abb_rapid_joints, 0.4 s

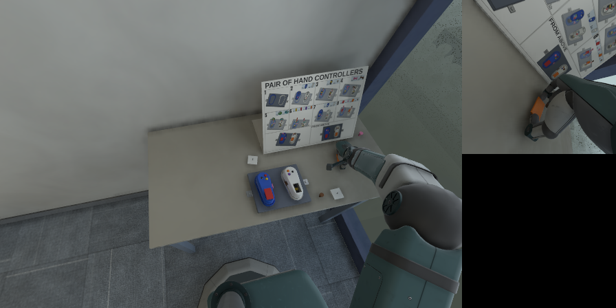R joints -51 60 80 0 -27, 498 537 0, 28 -9 -96, 31 95 0, 22, tips 17 21 107, 17 72 108, 6 44 68. Torso joints 579. Base. Head 77 60. Camera -46 238 764, 11 48 -87, 98 -22 0
MoveAbsJ [-50.9,60.0,79.8,0.0,-26.9], vmax, fine, tool0;
g_MoveTo 22.1;
Set_thumb [16.8,20.6,106.6];
Set_index [16.6,71.7,108.0];
Set_middle [6.5,43.6,68.3];
Set_torso [579.0];
Set_base [0.0,0.0,0.0];
Set_head [77.3,60.2];

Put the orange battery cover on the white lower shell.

MoveAbsJ [-51.0,60.0,80.0,-0.9,-28.8], vmax, fine, tool0;
g_MoveTo 19.1;
Set_thumb [16.3,21.5,105.7];
Set_index [16.6,69.4,107.3];
Set_middle [6.4,43.6,69.0];
Set_base [-0.1,0.0,0.0];
